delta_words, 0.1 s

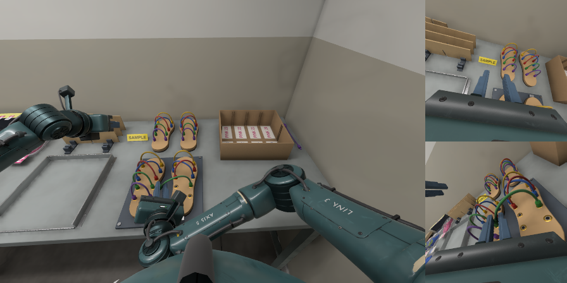R -158 440 291, -25 28 93, 89 45 11, 11. L -344 324 455, 2 60 80, 100 -5 2, 31. Base. Camera 540, 0 66 75, 100 0 0

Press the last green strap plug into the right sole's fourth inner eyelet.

R right 13 down 14 near 8 tipnear 3 ccw 4 tipright 17 close 11 L right 0 B500500500
